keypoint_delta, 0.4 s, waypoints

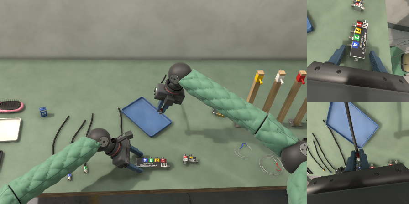R 107 1138 1002, -26 97 1, 97 26 0, 11. L 28 1257 822, 74 67 1, 1 0 -100, 67. Camera 2099, 5 74 67, 100 -7 0

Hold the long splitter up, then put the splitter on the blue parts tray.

R499500500512503501490497501 L500503500499500541500499461
